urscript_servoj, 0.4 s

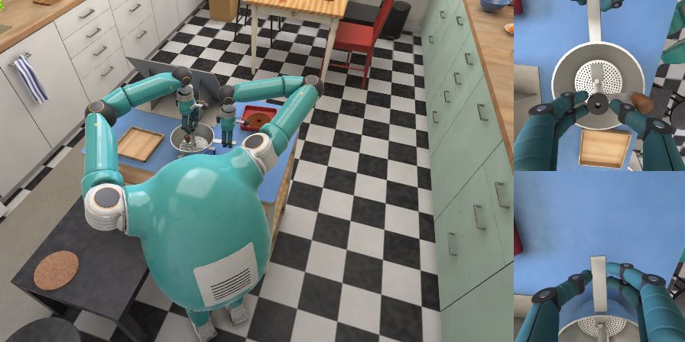R joints 93 91 -69 138 100 -83 -75, 330 -251 86, 1 1 -100, -81 58 -1, 17, tips 0 -18 145, 12 16 145, -12 16 146. L joints 117 19 -72 78 -79 94 -137, 420 -125 144, -1 -1 -100, -75 67 0, 29, tips 0 24 145, 12 -24 147, -12 -22 147. Torso joints 452. Base. Camera -565 132 1031, 56 -33 -76, -47 -88 3
servoj([1.6239, 1.5846, -1.2062, 2.4171, 1.7482, -1.4416, -1.3114]) # right
rq_move(220) # right
set_thumb([0.000, -0.018, 0.145]) # right
set_index([0.012, 0.016, 0.145]) # right
set_middle([-0.012, 0.016, 0.146]) # right
servoj([2.0495, 0.3253, -1.2500, 1.3557, -1.3828, 1.6375, -2.3901]) # left
rq_move(195) # left
set_thumb([0.000, 0.024, 0.145]) # left
set_index([0.012, -0.024, 0.147]) # left
set_middle([-0.012, -0.022, 0.147]) # left
set_torso([0.452])
set_base([0.000, 0.000, 0.0000])

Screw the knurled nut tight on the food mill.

servoj([1.6241, 1.5833, -1.2065, 2.4164, 1.7487, -1.4419, -1.3117]) # right
rq_move(250) # right
set_thumb([0.000, -0.006, 0.140]) # right
set_index([0.012, 0.005, 0.140]) # right
set_middle([-0.012, 0.009, 0.144]) # right
servoj([2.0958, 0.3365, -1.3185, 1.3531, -1.3211, 1.5842, -1.4430]) # left
rq_move(189) # left
set_thumb([0.000, 0.025, 0.146]) # left
set_middle([-0.012, -0.024, 0.147]) # left
set_base([0.000, 0.000, 0.0002])
